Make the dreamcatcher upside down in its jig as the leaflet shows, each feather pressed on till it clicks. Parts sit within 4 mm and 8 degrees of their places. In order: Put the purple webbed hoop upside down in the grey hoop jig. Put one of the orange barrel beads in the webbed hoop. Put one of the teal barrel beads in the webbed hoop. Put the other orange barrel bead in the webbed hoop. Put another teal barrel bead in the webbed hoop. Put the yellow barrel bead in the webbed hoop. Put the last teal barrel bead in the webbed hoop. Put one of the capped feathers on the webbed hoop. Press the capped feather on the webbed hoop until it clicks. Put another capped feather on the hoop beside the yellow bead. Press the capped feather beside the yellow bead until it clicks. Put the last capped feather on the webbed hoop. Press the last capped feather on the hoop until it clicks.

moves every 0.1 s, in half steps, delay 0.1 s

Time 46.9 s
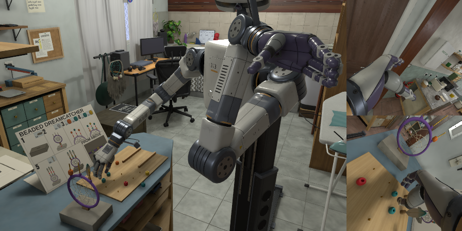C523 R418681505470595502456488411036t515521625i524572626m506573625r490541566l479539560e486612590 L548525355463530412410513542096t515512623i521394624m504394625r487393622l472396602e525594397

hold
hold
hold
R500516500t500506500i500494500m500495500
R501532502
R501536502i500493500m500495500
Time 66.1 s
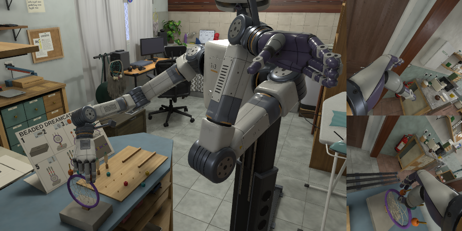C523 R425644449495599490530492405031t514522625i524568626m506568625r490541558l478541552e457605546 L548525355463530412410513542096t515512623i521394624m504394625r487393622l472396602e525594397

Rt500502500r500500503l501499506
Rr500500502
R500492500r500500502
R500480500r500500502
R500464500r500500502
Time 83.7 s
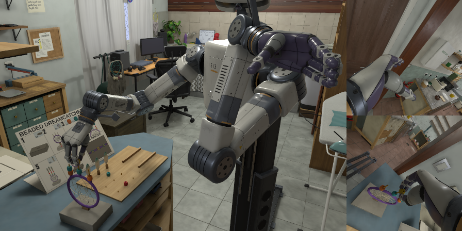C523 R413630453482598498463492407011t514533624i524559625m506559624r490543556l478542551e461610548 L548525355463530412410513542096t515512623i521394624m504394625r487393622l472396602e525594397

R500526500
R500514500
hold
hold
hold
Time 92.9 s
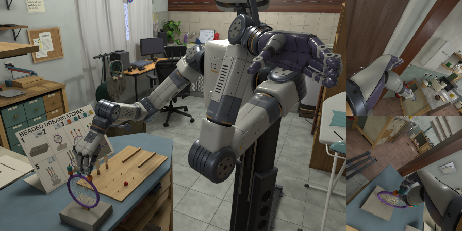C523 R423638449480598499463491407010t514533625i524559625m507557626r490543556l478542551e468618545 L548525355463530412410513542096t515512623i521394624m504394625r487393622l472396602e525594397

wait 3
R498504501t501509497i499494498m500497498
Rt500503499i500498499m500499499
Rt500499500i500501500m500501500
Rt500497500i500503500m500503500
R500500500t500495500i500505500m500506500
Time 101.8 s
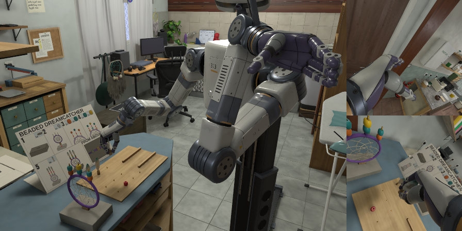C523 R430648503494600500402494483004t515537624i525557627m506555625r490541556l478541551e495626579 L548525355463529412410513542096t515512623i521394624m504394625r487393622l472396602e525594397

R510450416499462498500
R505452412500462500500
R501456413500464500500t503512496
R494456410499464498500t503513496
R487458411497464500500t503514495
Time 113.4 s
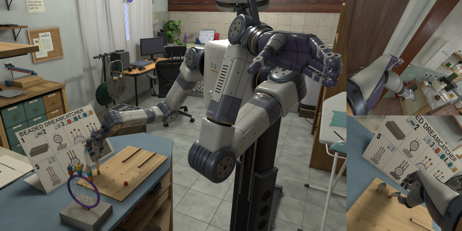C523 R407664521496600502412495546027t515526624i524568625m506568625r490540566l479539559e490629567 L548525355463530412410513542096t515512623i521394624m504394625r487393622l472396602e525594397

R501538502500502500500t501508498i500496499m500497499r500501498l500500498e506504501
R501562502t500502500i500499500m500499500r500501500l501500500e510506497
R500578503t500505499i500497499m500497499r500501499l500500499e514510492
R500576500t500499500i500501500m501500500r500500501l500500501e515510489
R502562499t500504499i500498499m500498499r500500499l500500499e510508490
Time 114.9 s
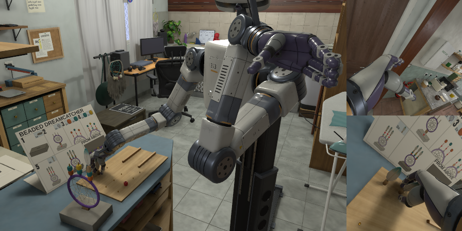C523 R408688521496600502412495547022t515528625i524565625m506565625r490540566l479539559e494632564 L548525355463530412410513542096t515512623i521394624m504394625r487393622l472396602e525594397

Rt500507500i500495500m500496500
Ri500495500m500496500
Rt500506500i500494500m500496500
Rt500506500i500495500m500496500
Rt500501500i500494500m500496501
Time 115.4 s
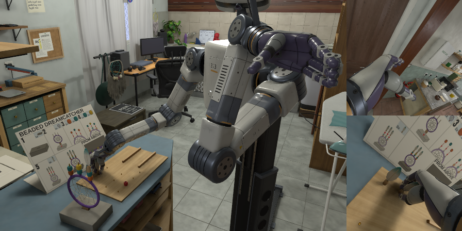C523 R408688521496600502412495547011t515534625i524560626m506561625r490540566l479539559e494632564 L548525355463530412410513542096t515512623i521394624m504394625r487393622l472396602e525594397

Rt500500499i500499499m500495500
Rm500495500
Rt500504499i500499499m500499499
Rt501510498i499495499m500499499r500500499
Rt501513497i499493499m500497498r500500497l500500497
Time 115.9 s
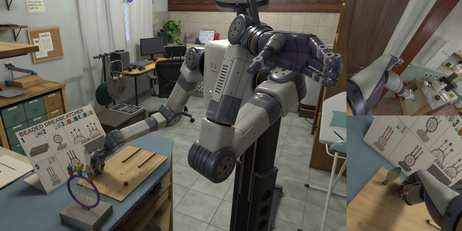C523 R408688521496600502412495547008t515533625i524557625m506556626r490540566l479539559e494632564 L548525355463530412410513542096t515512623i521394624m504394625r487393622l472396602e525594397

R500490500l501500497
R498476501i498492498m499495498r500500497
R500458500500492500500r500500497l501501498
R499444496500482500500t501511496l501500498
R502430489500472500500m500496498r500500497l500500498
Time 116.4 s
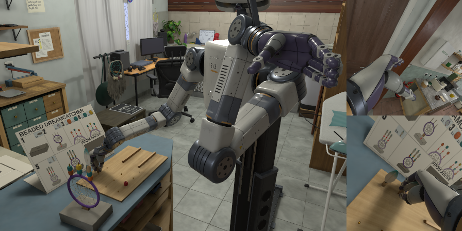C523 R407683521495600502411495545005t515536625i524556626m506556625r490540562l479540556e494632565 L548525355463530412410513542096t515512623i521394624m504394625r487393622l472396602e525594397

R502420479500464500500r500500497l500500498e481474541
R502418469500460500500e474472536
R502420459500460500500t502513496i499493497m500496498r500501497l500501498e472474523
R504426450500462500500t502514496i499492497m500495498l500501498e470476510
R504430445500462500500t502515495
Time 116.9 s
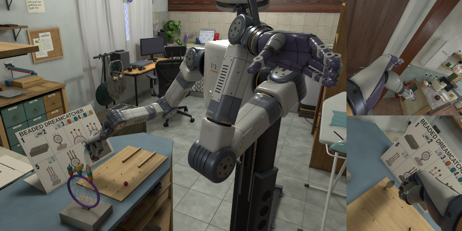C523 R408662514495600501401494515005t514535624i524556626m506556625r490540558l479540553e489625574 L548525355463529412410513542096t515512623i521394624m504394625r487393622l472396602e525594397

R505434439499462498500r500501499l500501499
R505436435499460498500t502511497i498494498m500496498l500501499
R505442432500460500500r499501499
R505446429500460500500r499501499
R506448426498462501500r499502499
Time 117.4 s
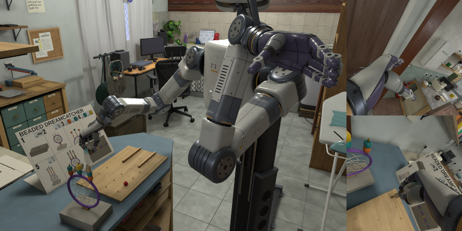C523 R409645498495600500402495479005t515536625i525556626m506556625r490542556l478542551e479620571 L548525355463529412410513542096t515512623i521394624m504394625r487393622l472396602e525594397

R506450424497462500500
R508454423499462498500
R507458421500460500500
R506460419500460500500
R506462419499462498500
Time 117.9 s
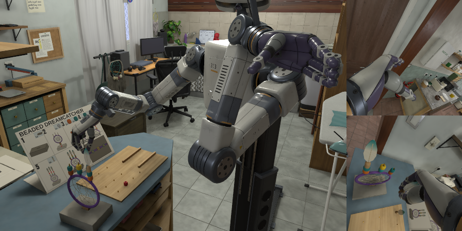C523 R411632477495600498416495446005t515536625i525556626m506556625r489543556l478542551e469616560 L548525355463529412410513542096t515512623i521394624m504394625r487393622l472396602e525594397

R506466419497462500500
R507472421498464501500
R506478434498470501500
R505488452500478500500
R501496474500488500500
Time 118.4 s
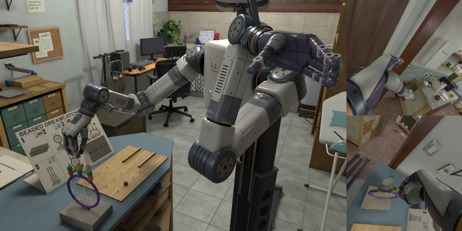C523 R413624457496600496438495422005t515536625i525556626m506556625r489543556l478542551e462611546 L548525355463530412410513542096t515512623i521394624m504394625r487393622l472396602e525594397

R501500487500494500500
hold
hold
R500500500498500501500
Ri498493497
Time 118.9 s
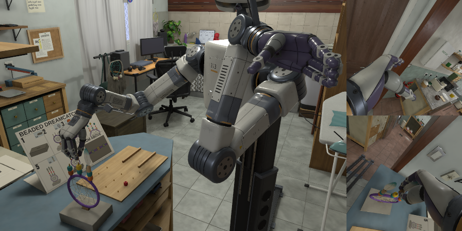C523 R413624453497600496443495418005t515536625i525556626m506556625r489543556l478542551e461610543 L548525355463529412410513542096t515512623i521394624m504394625r487393622l472396602e525594397

hold
R501504502499494498500
R502506503496484498500
R501508504496480498500
R501510504494478499500
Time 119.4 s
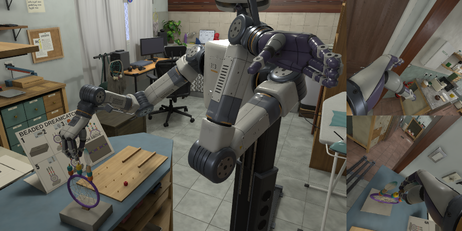C523 R414624453497600494447494415005t515536625i524556626m506556625r489543556l478542551e461610544 L548525355463530412410513542096t515512623i521394624m504394625r487393622l472396602e525594397

R501514502496484498500
R501516502
R502516499500498500500
R500518500
R500514500
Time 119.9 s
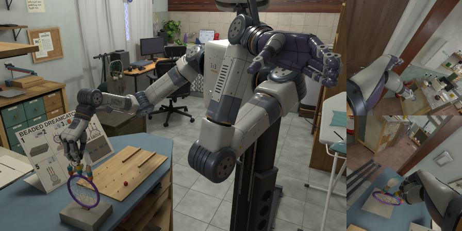C523 R414628454499600492457492410005t515536625i524556626m506556625r489543556l478542551e462611546 L548525355463530412410513542096t515512623i521394624m504394625r487393622l472396602e525594397

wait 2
Rt501507498i499495498m500498499
Rt500502500i500499500m500499500
Rt500498500i500502500m500501500
Rt500496500i500504500m500504500
Rt500494500i500507500m500506500r500499501l500500501
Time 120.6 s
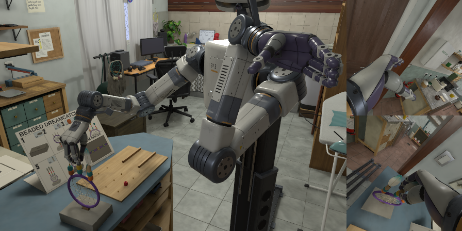C523 R414630454499600492457492410007t515535625i525557626m506557625r489543556l478542551e462612546 L548525355463530412410513542096t515512623i521394624m504394625r487393622l472396602e525594397

Rt500495499i499506499m500507500r500498504l500498504
Rt500498499m500503500r500499503l500499503
Ri499501500r500499506l501498505
R500496500t500501500l501500503
R500490500r500500504l500500503
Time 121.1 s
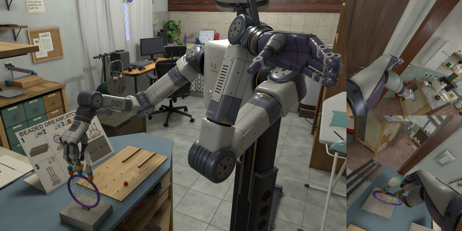C523 R414630454499600492457492410018t515530624i524563625m506563625r490542560l478540554e462612546 L548525355463530412410513542096t515512623i521394624m504394625r487393622l472396602e525594397

R500484500r500500502l500500502
Rr500500502
R500496500l501500501
Rl501500501
Rr500499501
Rt500505500i500495500m500496500r500499501l501499501
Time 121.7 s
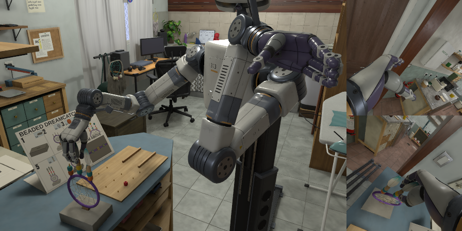C523 R414627454499600492457492410017t515530624i524563625m506563625r490541565l478540559e461611546 L548525355463530412410513542096t515512623i521394624m504394625r487393622l472396602e525594397

hold
Ri500494500m500495500
Rt500504500i500494500m500495500
Rt500504500i500494500
Rt500499500i500499500m500495500
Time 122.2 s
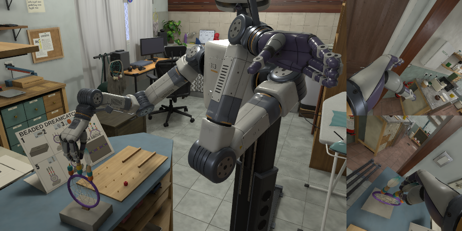C523 R414627454499600492457492410007t515535625i524556626m506557625r490540566l479539559e461611546 L548525355463530412410513542096t515512623i521394624m504394625r487393622l472396602e525594397

Rt501504499i499498499m500499499
Rt501508497i499497498m500498498r500500498l500501498
Rt501509497r500500497l500500497
Rt501509498i499496499m500497499
Rt501507498i499496499r500500497l501500498
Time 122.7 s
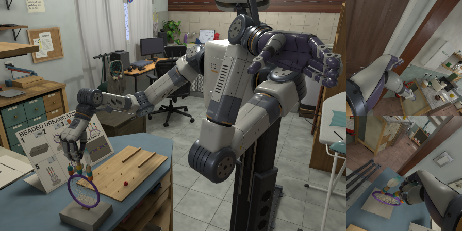C523 R414627454499600492457492410004t515537624i524555625m506557625r490540564l479539557e461611546 L548525355463530412410513542096t515512623i521394624m504394625r487393622l472396602e525594397

Rr500500497l501501498
Rm500495498l501501498
R500502500500498500500r500501498l500501498
R500502500500490500500
R497502500500486500500r500501499
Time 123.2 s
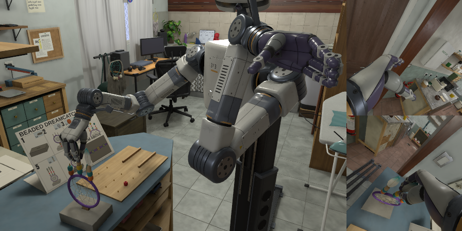C523 R414627454499600492459492409003t515538624i524555626m507556625r490541560l479540554e461611546 L548525355463530412410513542096t515512623i521394624m504394625r487393622l472396602e525594397

R497500500500488500500t500506499
R500502500500490500500
R500502500
hold
hold
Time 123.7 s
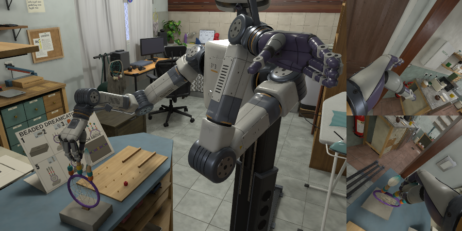C523 R414627454500600492467492406003t515538624i524555625m507556625r490541560l479541554e460610546 L548525355463529412410513542096t515512623i521394624m504394625r487393622l472396602e525594397

R498512501
R498520501
R500526500
R500532500
R498532501
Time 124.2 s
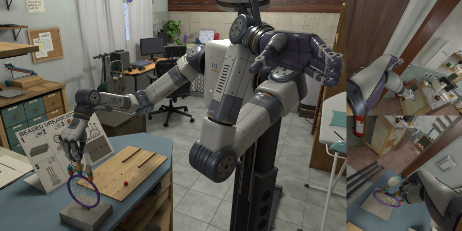C523 R414628453499600490467491406003t515538624i524555625m507556625r490541560l479541554e461610546 L549524355463529412410512542096t515512623i521394624m504394625r487393622l472396602e525594397

R498528501
R498516501t501507497i499495498m499496498
R498504501t501509497m499495498r500501499
R497496500
R497490500t501506498i499497499m500496499l500500499
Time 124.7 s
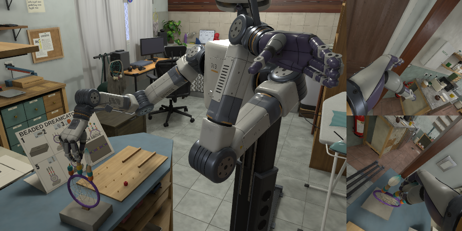C523 R414628454499600491467492406003t515537624i524554625m506556625r490542559l479541554e461610546 L548525355463529412410513542096t515512623i521394624m504394625r487393622l472396602e525594397

R500488500
hold
Rt500506498i499495498m500495497
R500498500t500507498r500500499
Rt501508498i499494498m500494497r500501498l500501499
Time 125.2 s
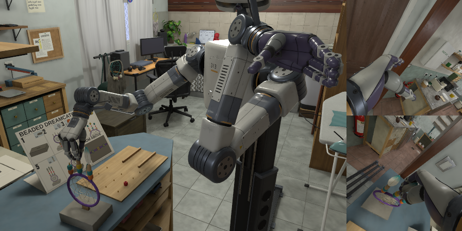C523 R414626454500600492467492406000t515539623i523553625m506556625r490542559l478541553e460609546 L548524355463529412410513542096t515512623i521394624m504394625r487393622l472396602e525594397

hold
Rl500501499
Rr499500499
Rt500505498i499496499m500496498r500500499
R500506500t500502499i500499499m500499499r501500500
R497510500t500499500i500501500m500501500r500500501
R497504500t500497500i500504500m500504500
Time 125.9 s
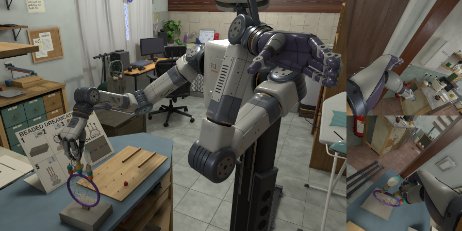C523 R414627454500600492466492406001t515539624i524554625m506556625r491543557l478542552e460609546 L548525355463530412410513542096t515512623i521394624m504394625r487393622l472396602e525594397

R500490500t500494500i500506500m500506500l500500501
R500470500t500485500i500514500m500513500r500500503l500498503
R500450500t500489501i500512500m500510500r500498506l500499503
R500426500i500508500m500506500l501498505
R501416502r500500503l501500503
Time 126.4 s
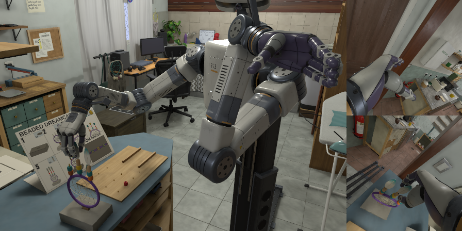C523 R414619454500600492466492406026t515526624i524567625m506568625r490541561l478540555e459607545 L548525355463529412410513542096t515512623i521394624m504394625r487393622l472396602e525594397

R499426508500508500500r500500502
R496448518502518499500r500500502l500500502
R491470539502528499500
R487488557500536500500
R484506566500538500500r500499501
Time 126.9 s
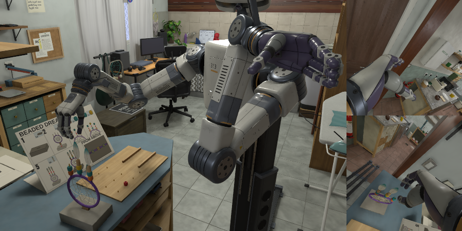C523 R412605459499600492452492412028t515526625i524569625m506569625r490541565l478540558e455601546 L548525355463530412410513542096t515512623i521394624m504394625r487393622l472396602e525594397

R484520563500538500500l501500501
R486530559502538499500
R487538557503538500500
R487542554503540500500
R488548551502540499500
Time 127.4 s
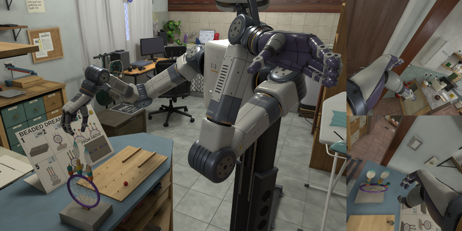C523 R408611476496600494425493435028t515526625i524569625m506569625r490540566l479540559e459605558 L548525355463530412410513542096t515512623i521394624m504394625r487393622l472396602e525594397

R489550545502538499500
R490554544501538502500
R489554543501538502500
R489556540502538499500
R490558537502538499500
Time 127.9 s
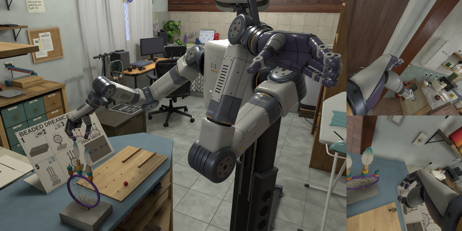C523 R405625488494600496407493465028t515526625i524569625m506569625r490540566l479540559e467611565 L548525355463530412410513542096t515512623i521394624m504394625r487393622l472396602e525594397

R491560536502540499500
R491560536502540499500
R492560533503538500500
R492562533503538500500e519520496
R492562530500538500500e517518493
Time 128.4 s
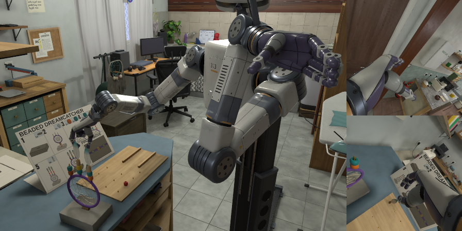C523 R403641498494600499400494500028t515526625i524569625m506569625r490540566l479540559e473618566 L548525355463530412410513542096t515512623i521394624m504394625r487393622l472396602e525594397

R492562530500538500500
R494564529502538499500
R494564526502540499500
R494560522502536499500
R495550516502528499500
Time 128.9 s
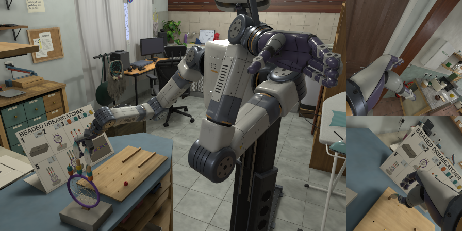C523 R401658505495600501406495535028t515526625i524569625m506569625r490540566l479540559e478623562 L548525355463530412410513542096t515512623i521394624m504394625r487393622l472396602e525594397

R498536511501520502500
R499520506501512502500
R500510503500506500500
hold
hold
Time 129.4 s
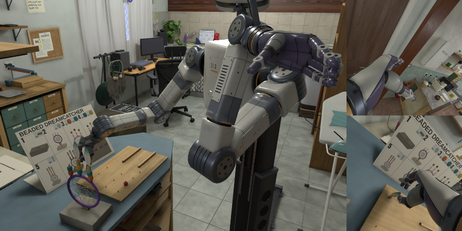C523 R400664507495600502412495547028t515526625i524569625m506569625r490540566l479540559e480626557 L548525355463530412410513542096t515512623i521394624m504394625r487393622l472396602e525594397

R500502500t500502500i500499500m500499500
R500518500t500503499
R501538502t500508498i499497499m500496499r500500498l500500499
R501564502500502500500t500502500i499500500m500499500r500501500l500499500
R500578500t500505499i499498500m500498499r500500499l500500499e510510490
R500574500t501507499i500497500m500497499r500500497l500500497
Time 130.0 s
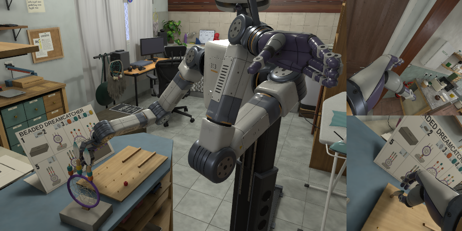C523 R400672508495600502412495548020t515531623i523567625m506566625r490540565l479539559e481627556 L548525355463530412410513542096t515512623i521394624m504394625r487393622l472396602e525594397

R500560500t500499500i500501500m500499500r500500501l500500501
R500544500t500501500i500499500m500498500r500500501l500500501
R500530500t499493501m500501501
R500516500i501499501r500500501l500500501
hold
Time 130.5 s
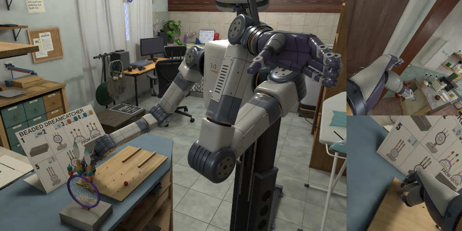C523 R400687508495600502412495548017t515532623i523565625m506564625r490540565l479539559e483629554 L548525355463530412410513542096t515512623i521394624m504394625r487393622l472396602e525594397

hold
hold
Rt500504500i500493499m500495500
hold
Ri499494500m500495500
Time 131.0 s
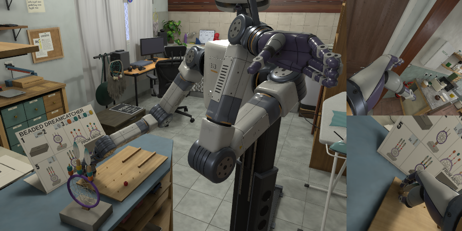C523 R400687508495600502412495548020t515529624i524564626m506564625r490540566l478539560e483629553 L548525355463530412410513542096t515512623i521394624m504394625r487393622l472396602e525594397

Rt500503500i499495500m500495500
Rt500503500i500495500m500495500
Ri500494500m500495500
Rt500499500i500500499m500495500
Rt501503499i499498499m500499499
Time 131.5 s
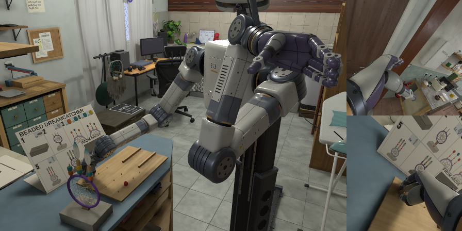C523 R400687508495600502412495548008t515533624i524556626m506556626r490540566l478539560e483629553 L548525355463530412410513542096t515512623i521394624m504394625r487393622l472396602e525594397

Rt501509498i499497498m500497498r500500498l501500498
Rt501514496i499494498m499496497r500500497
R500492500t501510497i499495498m500496498l501500497
R500480500i499494498r500500497l501500497
R501466494500492500500t501509497m500496498r500500497
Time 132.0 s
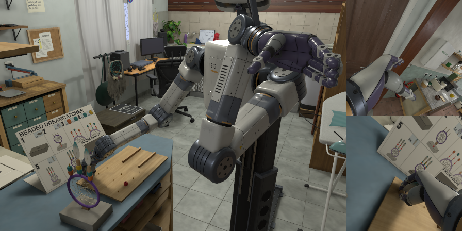C523 R400687508495600502412495548005t515535624i524555625m506555625r490540564l479539558e483629554 L548525355463530412410513542096t515512623i521394624m504394625r487393622l472396602e525594397

R501454484500480500500r500500497l500500498
R501446474500472500500t501510497r500500497l500500498
R501444464500466500500i498494498l500500498
R501442460500462500500m500495498r500501497l500501498e479480522
R501442457500460500500t501511497i498493498l500501498
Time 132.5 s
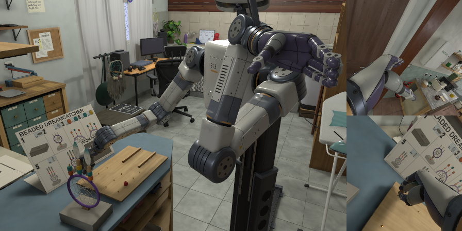C523 R400675503495600502405495531005t515534624i524555625m506555625r491540560l479539554e481627558 L548525355463529412410513542096t515512623i521394624m504394625r487393622l472396602e525594397

R501442457500460500500t501512497l500501498
R503444456500460500500t501513496r499501499
R503444456500462500500i498492497m499494497r499501499l500501499
R503444456499462498500
R503444456499462498500r500501499l500501499
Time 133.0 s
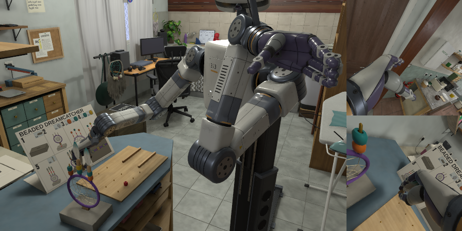C523 R401660491494600500400494495005t515535624i524555626m507555625r490541557l478541552e475622561 L548525355463529412410513542096t515512623i521394624m504394625r487393622l472396602e525594397

R501446454500462500500
R501446454500462500500
R501446454498462501500
R503446453497462500500
R503448453499462498500
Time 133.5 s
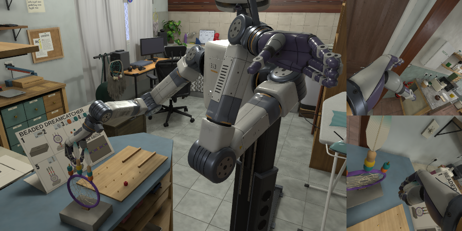C523 R402645479494600498408494461005t515535624i524555626m506555625r490542556l478542551e468616560 L548525355463529412410513542096t515512623i521394624m504394625r487393622l472396602e525594397

R502448452500460500500
R502448449500460500500
R502452449500462500500
R501454447500464500500
R501466454499468498500
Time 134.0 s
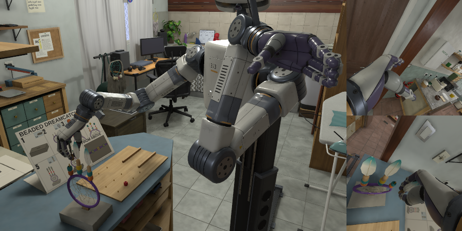C523 R403632466496600497428495431005t515535624i524555626m506555625r490542556l478542551e461609553 L548525355463529412410513542096t515512623i521394624m504394625r487393622l472396602e525594397

R503484466497476500500
R502500479498486501500
R501506492500492500500
hold
R500502500
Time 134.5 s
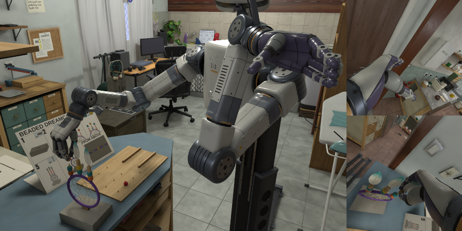C523 R403628458497600496443495418005t515535624i524555626m506555625r490542556l478542551e458606547 L548525355463530412410513542096t515512623i521394624m504394625r487393622l472396602e525594397

hold
hold
Rt500513496m500495498r500501500
R498502501497496500500
R498504501494486499500
R498508501493480497500
